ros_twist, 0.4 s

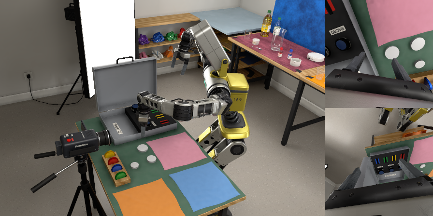R 267 -176 283, 22 13 -97, -49 87 1, 110. L 449 209 92, 0 0 -100, 5 100 0, 77. Base. Camera 350 1597 1130, 0 -84 -54, -100 -2 3

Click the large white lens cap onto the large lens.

right_twist: {linear: {x: 0.000, y: 0.000, z: 0.000}, angular: {x: 0.00, y: 0.00, z: 0.00}}
right_gripper: {position: 0.110}
left_twist: {linear: {x: 0.012, y: 0.123, z: -0.069}, angular: {x: -0.01, y: -0.01, z: -0.18}}
left_gripper: {position: 0.077}
cmd_vel: {linear: {x: 0.000, y: 0.000}, angular: {z: 0.000}}
